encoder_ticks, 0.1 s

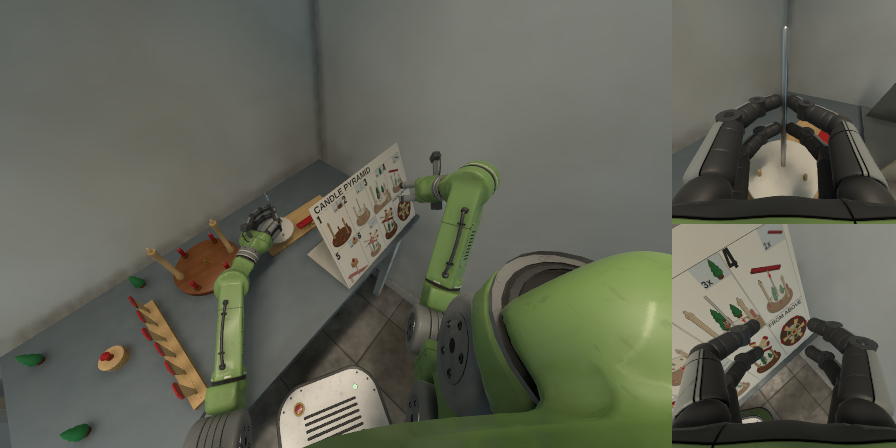R joints 35 -22 72 89 57 -117 113, 517 -412 214, 70 -13 -71, -18 -98 0, 51, tips 18 -34 147, 18 34 147, -18 34 147, -18 -34 147. L joints -7 -18 35 83 75 -29 32, 636 27 136, 86 -50 0, -50 -86 -1, 3, tips 18 9 147, 18 -10 147, -18 -10 146, -18 10 146. Torso joints 641. Base. Camera 105 -24 683, 60 -20 -78, -31 -95 0
2446,1793,2864,3059,2693,714,3332,51,18,-34,147,18,34,147,-18,34,147,-18,-34,147,1965,1846,2449,2990,2899,1718,2409,3,18,9,147,18,-10,147,-18,-10,146,-18,10,146,641,0,0,2048

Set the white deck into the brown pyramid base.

2446,1793,2864,3059,2693,714,3332,52,18,-34,147,18,34,147,-18,34,147,-18,-34,147,1965,1829,2488,2991,2857,1707,2461,0,18,0,142,18,4,140,-18,4,141,-18,-3,141,642,0,0,2048
